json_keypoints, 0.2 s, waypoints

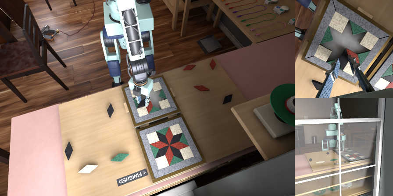R 492 33 56, 0 0 -100, 57 82 0, 33. Base. Camera 960 16 870, -51 5 -86, 16 99 -4
{"arm": {"points": [491.6, 33.0, 176.2, 476.8, 11.0, 56.2, 507.4, 54.5, 56.2]}, "base": [0.0, 0.0, 0.000]}

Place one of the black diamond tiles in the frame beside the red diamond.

{"arm": {"points": [491.5, 33.2, 176.4, 473.5, 6.5, 56.4, 510.5, 59.2, 56.4]}, "base": [-0.1, 0.2, 0.000]}
